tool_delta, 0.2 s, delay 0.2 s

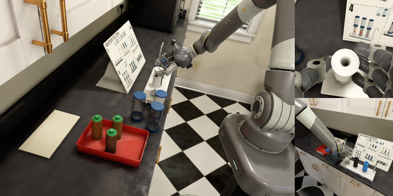R 141 546 964, -70 71 9, 13 0 99, 38, tips 0 -30 176, 30 26 178, 0 32 179, -30 26 178. Camera 1640, 8 60 79, 99 -14 0

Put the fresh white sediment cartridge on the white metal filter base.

R492501506499500501485t500502500i500501500m500496499r500501500
